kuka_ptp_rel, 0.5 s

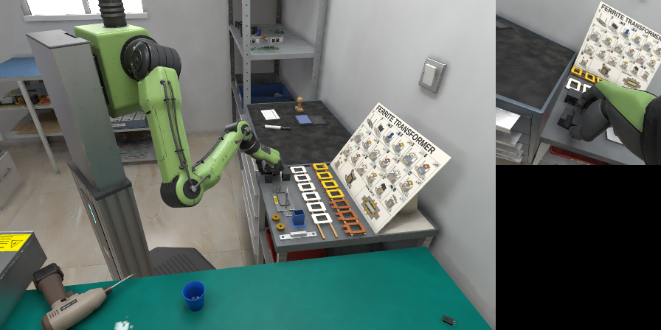R joints -20 30 130 -79 65, 380 -299 880, 13 11 -99, 73 -68 2, 26, tips 15 26 125, 24 67 126, 6 68 125, -10 40 66. Torso joints 761. Base. Camera -313 -947 1519, 57 62 -54, 74 -68 -1

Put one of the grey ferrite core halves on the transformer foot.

PTP_REL {A1 0.00, A2 0.05, A3 0.03, A4 -0.02, A5 0.04}
GRIP(8.1)
SET_thumb({thumb_x 1.0, thumb_y 13.5, thumb_z -3.6})
SET_index({index_x -0.8, index_y -7.4, index_z -1.7})
SET_middle({middle_x 0.0, middle_y -5.3, middle_z -1.6})
SET_ring({ring_x 0.0, ring_y 0.0, ring_z -2.3})
